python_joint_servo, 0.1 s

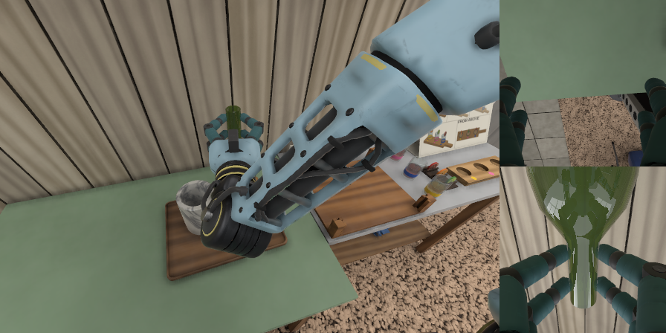R joints 149 1 -128 132 48 -90 54, 483 -46 390, 99 -11 -2, 11 99 0, 21, tips 19 -18 129, 19 19 130, -19 19 130, -19 -18 130. L joints 26 116 -13 109 -63 96 -78, 348 451 339, 0 0 -100, 0 -100 0, 112, tips 19 66 131, 19 -66 131, -19 -66 131, -19 66 131. Torso joints 713. Base. Head -10 44. Camera 134 -12 617, 71 -13 -69, -18 -98 0
right.servo_j([2.606, 0.014, -2.232, 2.312, 0.845, -1.573, 0.934])
right.gripper.move(0.021)
right.move_thumb(0.019, -0.018, 0.129)
right.move_index(0.019, 0.019, 0.130)
right.move_middle(-0.019, 0.019, 0.130)
right.move_ring(-0.019, -0.018, 0.130)
left.servo_j([0.451, 2.021, -0.220, 1.899, -1.100, 1.680, -1.368])
left.gripper.move(0.112)
left.move_thumb(0.019, 0.066, 0.131)
left.move_index(0.019, -0.066, 0.131)
left.move_middle(-0.019, -0.066, 0.131)
left.move_ring(-0.019, 0.066, 0.131)
torso.move(0.713)
base.move(0.000, 0.000, 0.000)
head.move(-0.182, 0.766)

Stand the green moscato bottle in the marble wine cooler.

right.servo_j([2.607, 0.039, -2.175, 2.223, 0.781, -1.469, 0.827])
right.gripper.move(0.007)
right.move_thumb(0.019, 0.009, 0.114)
right.move_index(0.019, -0.024, 0.100)
right.move_middle(-0.019, -0.024, 0.100)
right.move_ring(-0.019, 0.023, 0.101)
left.servo_j([0.458, 2.022, -0.226, 1.900, -1.100, 1.680, -1.370])
